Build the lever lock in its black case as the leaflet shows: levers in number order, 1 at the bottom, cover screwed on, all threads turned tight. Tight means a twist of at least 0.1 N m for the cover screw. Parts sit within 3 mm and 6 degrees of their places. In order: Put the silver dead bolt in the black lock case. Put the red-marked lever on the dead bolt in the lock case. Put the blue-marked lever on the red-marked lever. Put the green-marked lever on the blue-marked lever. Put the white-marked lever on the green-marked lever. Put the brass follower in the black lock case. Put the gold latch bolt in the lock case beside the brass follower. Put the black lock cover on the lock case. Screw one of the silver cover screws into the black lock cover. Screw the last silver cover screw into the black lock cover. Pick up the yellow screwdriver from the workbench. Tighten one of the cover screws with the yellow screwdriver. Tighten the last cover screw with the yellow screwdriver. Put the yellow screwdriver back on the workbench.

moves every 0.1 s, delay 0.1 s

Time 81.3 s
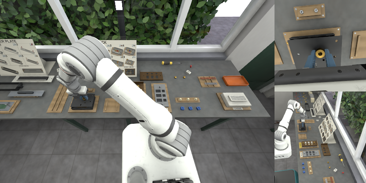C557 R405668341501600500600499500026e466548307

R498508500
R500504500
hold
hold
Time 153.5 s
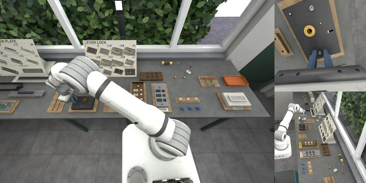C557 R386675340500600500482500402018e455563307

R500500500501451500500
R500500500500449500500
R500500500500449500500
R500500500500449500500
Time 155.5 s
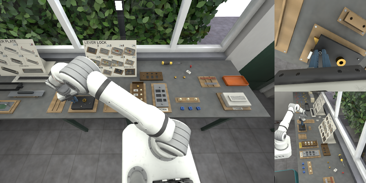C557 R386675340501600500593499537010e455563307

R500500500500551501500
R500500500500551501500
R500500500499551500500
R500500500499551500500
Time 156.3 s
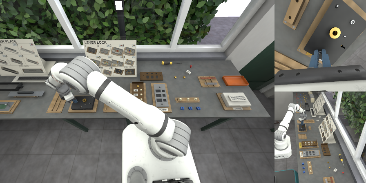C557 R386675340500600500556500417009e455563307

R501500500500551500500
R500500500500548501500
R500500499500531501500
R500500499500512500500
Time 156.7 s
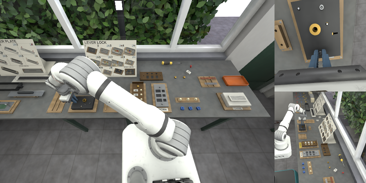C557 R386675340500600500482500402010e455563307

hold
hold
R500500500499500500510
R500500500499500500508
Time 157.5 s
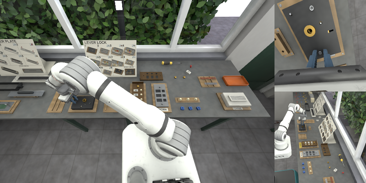C557 R386675340500600500477500403017e455563307

R502481501501499500500
R510474505501495500500
R520472512500490500500
R534481520500483500500
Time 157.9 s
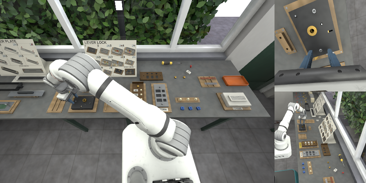C557 R388668341500600501480501402047e458559307

R544492525500477500500
R549500528500475499500
R549500529500474499500
R549500529500474500500
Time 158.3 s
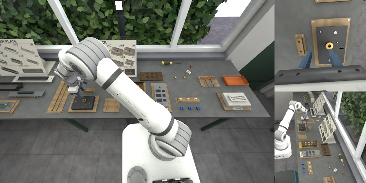C557 R404663351500600500509501400049e468549311

R550500529500474500500
R550500528500474499500
R549500528501474499500
R549500529501474499500
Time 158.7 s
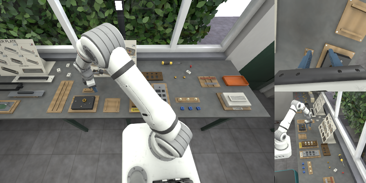C557 R424664363500600500545500411049e478543317

R549500529500475500500
R549500529500475500500
R549499528500474499500
R550499528501474499500
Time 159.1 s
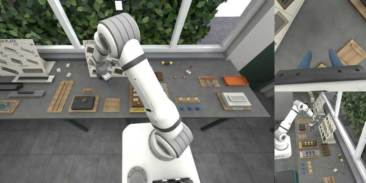C557 R445664375499600500574501432049e489540323

R550500528500474499500
R549500529500474499500
R549500529500474499500
R549500529501474500500
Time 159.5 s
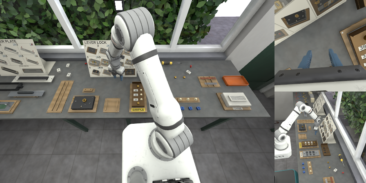C557 R465664386500600500593500464049e499539330

R550500528501474500500
R550500528500474499500
R549500528500474499500
R549500529500474499500
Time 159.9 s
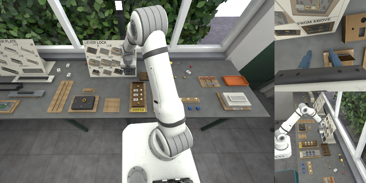C557 R486664398499600500600501501049e510540336

R550499529501474499500
R550499528501474499500
R549500528500474500500
R549500529500474500500
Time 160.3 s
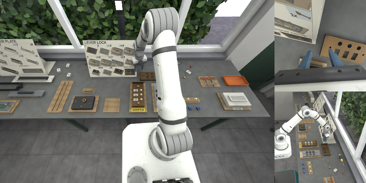C557 R509664412500600500591500541049e523544344

R549500529501474499500
R549500528501474499500
R549500528500475499500
R550500528500475500500
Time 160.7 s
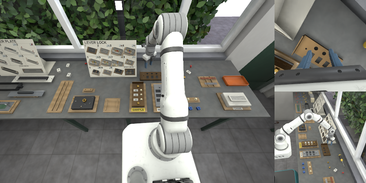C557 R529664424500600500570500572049e534551350

R549500528500474500500
R549499528501474499500
R549499528501474499500
R549500528501474499500
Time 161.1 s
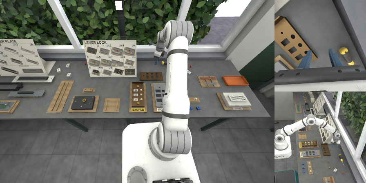C557 R547664434500600500543501590049e542558354

R548501528500475500500
R545503526500476500500
R539507522500479500500
R526512515501486499500
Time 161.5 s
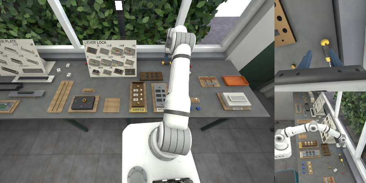C557 R567664446499600499509501600049e552573360

R512515508501493499500
R504512503
R501507501
R500504500
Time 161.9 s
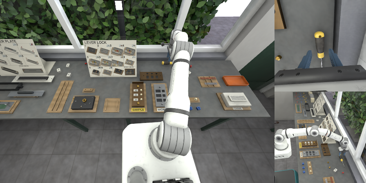C557 R574670450500600500495500600049e556583363

hold
hold
R500499499
hold
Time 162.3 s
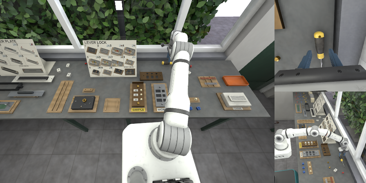C557 R574671450500600500495500600049e556584363

hold
R498506500500501500500
R496513499500502501500
R496519499
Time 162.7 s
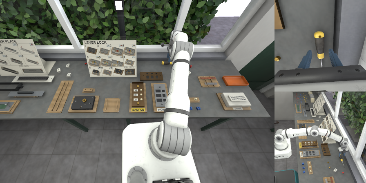C557 R574671450500600500496500600049e556583363

R498520500
R500518500
R500515500
R500509500
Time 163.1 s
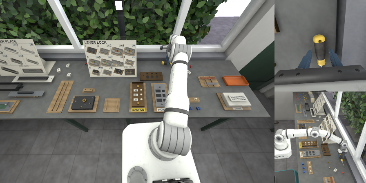C557 R573680450499600500497500600049e556589364

R500506500
hold
hold
hold
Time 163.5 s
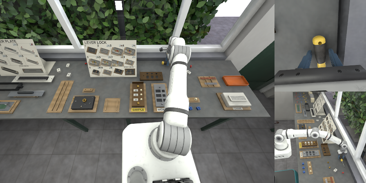C557 R573682450499600500497500600049e556590365

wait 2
R500500500500500500460
R500500500500500500460
R500500499500500500460
R500499499500500500460
R500499500500500500465
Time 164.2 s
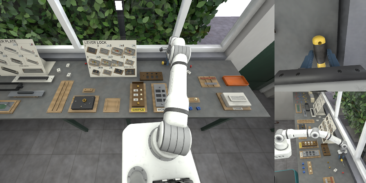C557 R573682450499600500497500600035e556590365

hold
R500495500
R500485500
R500476498
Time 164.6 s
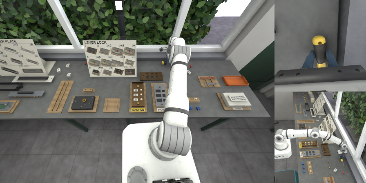C557 R573682450499600500497500600033e556589365

R500470496500500499500
R500470487499502497500
R498475471498503494500
R497479458499504491500
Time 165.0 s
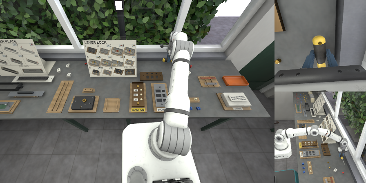C557 R573671448501600500498500600033e555580362

R495479451501504489500
R490478451506503488500
R483476456512501488500
R472474464517498490500
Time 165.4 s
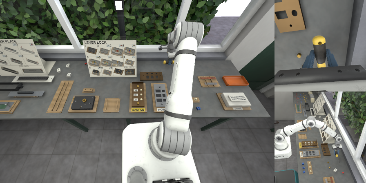C557 R571663429515599503503497600033e549554350

R461475475520494495500
R452478483520492500500
R446482489518492505500
R443485492516493510500
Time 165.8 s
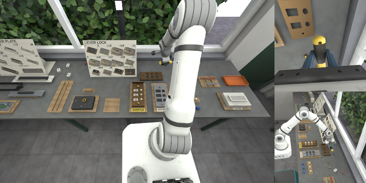C557 R556652418522593530495470595033e539533333

R441487493514495513500
R450489494511497513500
R466493496507499510500
R478497498504500507500
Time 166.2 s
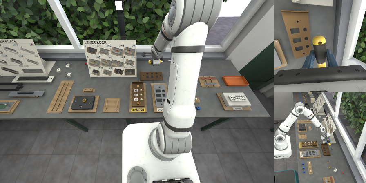C557 R533646415505586550495450587033e533526324

R482498498502500506500
R481497497503500506500
R483496498503500506500
R480495498503500506500
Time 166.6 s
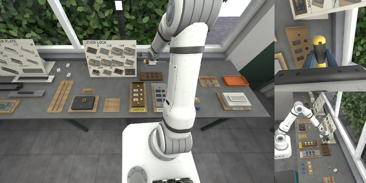C557 R524645414497584554500446584033e531525322

R465493495504499511500
R449489491506498516500
R442487489506495518500
R441487488505494518500
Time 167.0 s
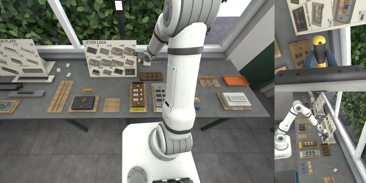C557 R510642412484579560508441580033e528523319

R440489485504492517500
R441489483503490516500
R442489480502487515500
R443490478500486514500
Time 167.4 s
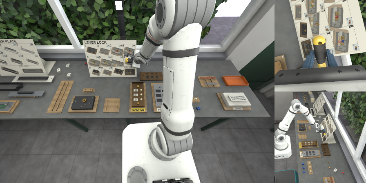C557 R486637406460569561514439578033e523522316

R443491474499486514500
R444491472498485514500
R446491469497484514500
R448492467495484514500
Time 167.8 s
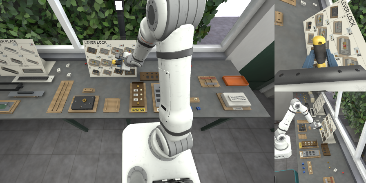C557 R463633396436559550511442581033e518523315

R449492465494484514500
R451492462493483513500
R453492459491482513500
R455493456489481513500
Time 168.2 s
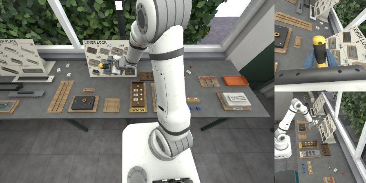C557 R442630381417548529502451587033e513525317

R458493454487480512500
R461493452485478511500
R465494449483476510500
R469495449482475509500
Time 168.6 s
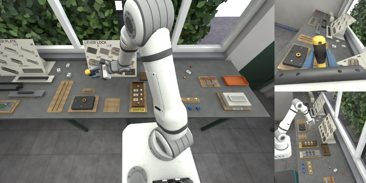C557 R422627360406533492481469593033e503530321

R475496451480474507500
R481497455480474505500
R488503463482477503500
R493509472485481502500
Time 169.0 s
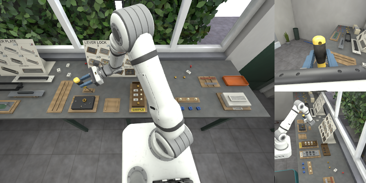C557 R413625340414517452450491586033e493539326

R497514484491488501500
R499515494496495501500
R500512499
R500508500
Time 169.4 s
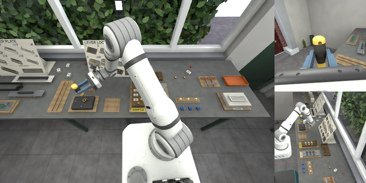C557 R411630334422510438438500578033e488546330

R500504500
hold
hold
R501502498
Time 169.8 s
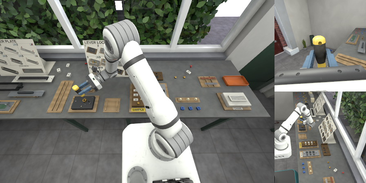C557 R411632334422509438438500579033e487548331

R501505497501501500500
R501507498
R500507499
R500506500
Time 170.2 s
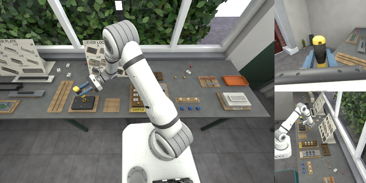C557 R412635333421510439439499579033e487549332

R500505500
hold
hold
hold
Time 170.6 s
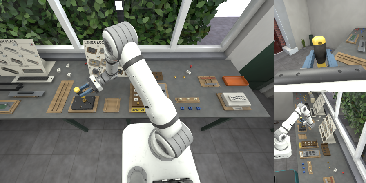C557 R412636333421509439439499579033e486550332

R499502500500507499500
R499502501499514499500
R499503501499517499500
R499503502499518499500
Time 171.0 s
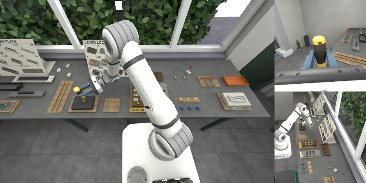C557 R411636334414509450449499586033e487548331

R499504502499518499500
R499504502499519499500
R500503502499519498500
R500503501499519499500
